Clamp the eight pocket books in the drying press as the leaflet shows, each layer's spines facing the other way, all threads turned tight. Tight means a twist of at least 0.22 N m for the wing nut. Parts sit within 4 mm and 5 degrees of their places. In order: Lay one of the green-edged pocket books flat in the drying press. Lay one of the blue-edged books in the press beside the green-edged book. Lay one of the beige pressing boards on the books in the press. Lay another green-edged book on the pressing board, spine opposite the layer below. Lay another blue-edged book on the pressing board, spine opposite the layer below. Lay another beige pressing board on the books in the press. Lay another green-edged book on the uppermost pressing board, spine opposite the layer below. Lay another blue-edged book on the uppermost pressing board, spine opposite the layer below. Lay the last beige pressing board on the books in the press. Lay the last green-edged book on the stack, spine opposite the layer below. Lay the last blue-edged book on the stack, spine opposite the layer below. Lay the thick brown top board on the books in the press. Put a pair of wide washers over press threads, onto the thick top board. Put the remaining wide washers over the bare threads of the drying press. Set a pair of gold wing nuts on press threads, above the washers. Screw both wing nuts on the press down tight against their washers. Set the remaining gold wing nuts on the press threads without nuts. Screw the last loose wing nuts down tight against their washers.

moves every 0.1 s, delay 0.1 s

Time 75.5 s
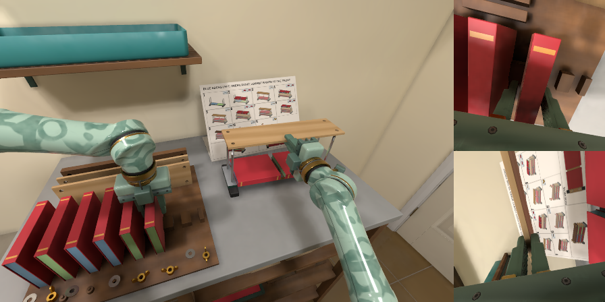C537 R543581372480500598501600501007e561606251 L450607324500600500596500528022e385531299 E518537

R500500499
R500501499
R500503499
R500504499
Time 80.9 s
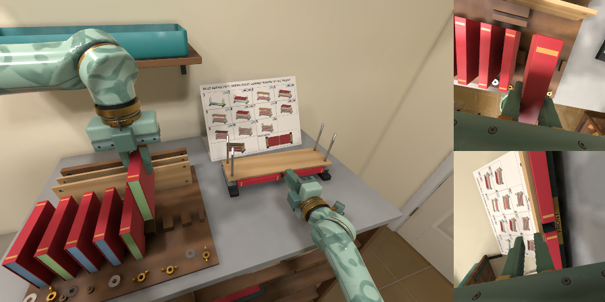C537 R545606360479508598503600492031e566614235 L452572325502600500596498528022e385518294 E518537

R497473479501490501500e530495492 L554499504497510477500
R493466476501485501500e544488495 L561499503496511472500
R489464475502482501500e555479499 L561497502496511470500
R488465473502481501500 L557494501496511470500
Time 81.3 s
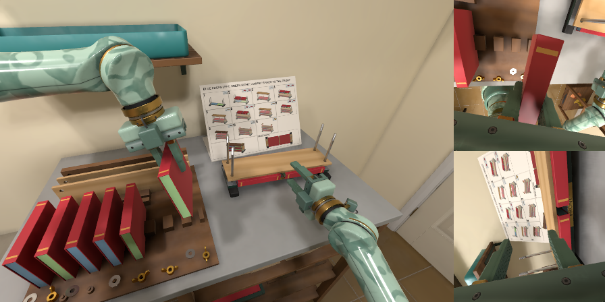C537 R544596351467507594503600494056e578612232 L472572326531595492594470516022e389522300 E518537

R489465471502481502500 L554491500496511470500
R490467469501482501500 L550489499496511470500
R491468467501482501500 L545487498496511470500
R492469466501482501500e545456497 L538486498496511470500
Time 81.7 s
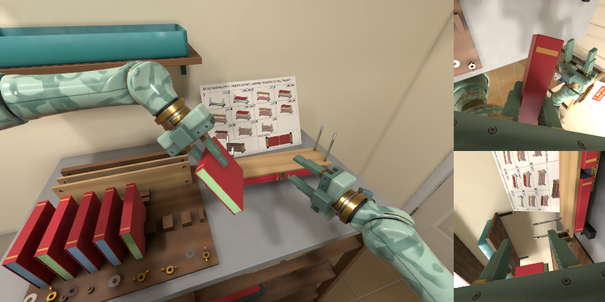C537 R539582340444504583502600497056e601599232 L495569326565573478575434504022e394532307 E518537

R494469465502483501500 L533485498496512470500
R494470464502484501500 L527485498496511471500
R494471464501484501500 L521486497496511470500
R493473468501485501500 L514488498496511471500
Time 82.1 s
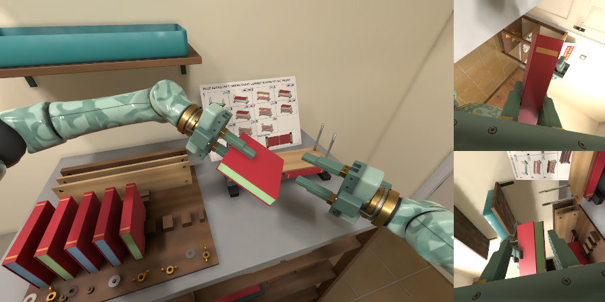C537 R537569325426502567501600499056e615584229 L510563325584539461541409498022e401545311 E518537

R490478475502487501500 L508491499496510474500
R486485488502492501500 L503494500497507480500
R482492500501496501500 L501497500498504487500
R480496507 L500498500499502493500e505505501
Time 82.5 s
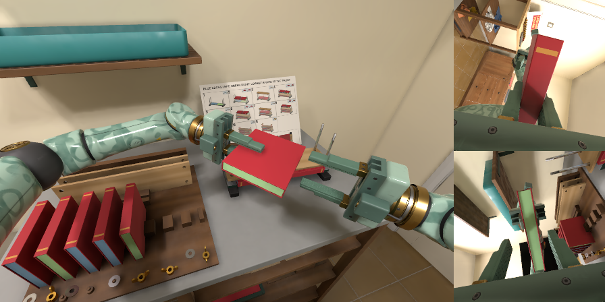C537 R532560315415500553500600501056e616583230 L514560325585503447503400500022e408561313 E518537

R481499509500499500500 L500499499499501498500
R486499508e495497514
R491499505
hold
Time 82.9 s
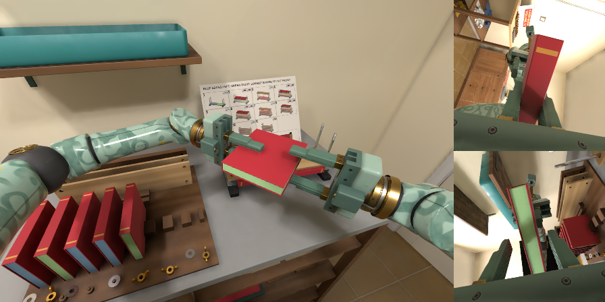C538 R525560319414500552500600500056e613583235 L514560325584500446500400501022e409560313 E518537

hold
hold
R500501499500500500460 L500499499500500499500
R500502499500500500460
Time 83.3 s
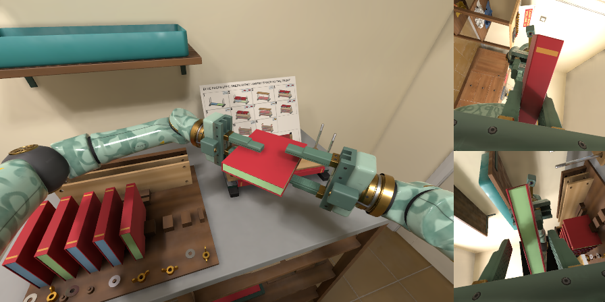C537 R524560319414500552500600500056e613583237 L514560325584500446500400501022e409560313 E518537

R500502499500500500460
R500500499500500500478
hold
hold
hold
